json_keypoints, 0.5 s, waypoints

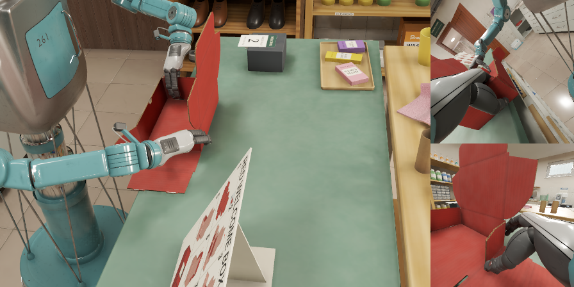R 501 -126 890, 1 72 -69, 91 28 30, 76, tips 16 1 124, 21 93 126, 5 93 125. L 406 121 883, 8 -18 -98, -2 98 -18, 3, tips 16 -46 121, 21 -63 124, 4 -65 124. Base. Camera 836 -1095 1690, -21 76 -62, 98 20 -7
{"right": {"points": [499.9, -213.2, 972.8, 457.4, -139.8, 875.3, 545.2, -113.1, 904.7], "thumb": [16.4, 1.5, 124.5], "index": [20.9, 92.7, 125.7], "middle": [4.5, 92.8, 125.1]}, "left": {"points": [397.3, 142.2, 1000.3, 406.2, 132.1, 880.5, 406.8, 109.3, 884.7], "thumb": [16.0, -45.7, 120.9], "index": [20.9, -63.3, 124.0], "middle": [4.1, -64.5, 123.6]}, "base": [0.0, 0.0, 0.000]}

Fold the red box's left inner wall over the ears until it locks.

{"right": {"points": [497.6, -211.2, 961.2, 455.9, -138.8, 862.2, 544.2, -110.9, 893.7], "thumb": [-0.5, -0.6, 122.1], "index": [21.8, 91.2, 125.3], "middle": [4.4, 93.0, 125.1]}, "left": {"points": [397.7, 156.2, 996.3, 406.8, 128.9, 879.4, 407.1, 109.9, 885.6], "thumb": [20.3, -71.6, 105.4], "index": [19.9, -47.3, 118.0], "middle": [4.1, -56.5, 120.6]}, "base": [-0.1, 0.0, 0.000]}
